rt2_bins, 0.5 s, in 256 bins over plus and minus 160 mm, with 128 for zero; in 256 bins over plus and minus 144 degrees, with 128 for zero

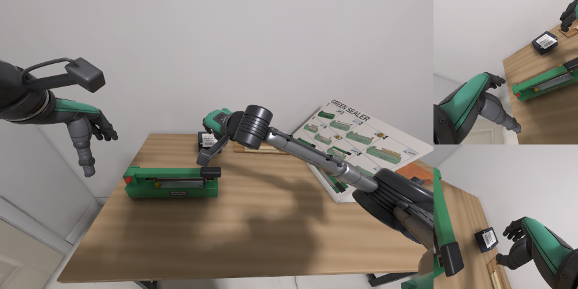R 535 -104 235, 50 -18 -84, 80 48 37, 45, tips 15 17 124, 21 77 125, 4 76 126, -12 76 122, -27 79 109. L 442 173 288, 1 0 -100, -100 0 -1, 96, tips 15 12 123, 21 -106 124, 4 -106 125, -12 -107 122, -28 -104 102. Base. Head -12 29. Camera 151 -18 496, 78 -18 -60, -20 -98 3

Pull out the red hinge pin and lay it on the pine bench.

0 87 138 116 137 147 117 136 128 128 128 128 128 128 128 128 128 128 128 128 128 128 128 128 128 128 128 128 128 0 128 128 128 128 128 128 128 128 128 128 128 128 128 128 128 128 128 128 128 128
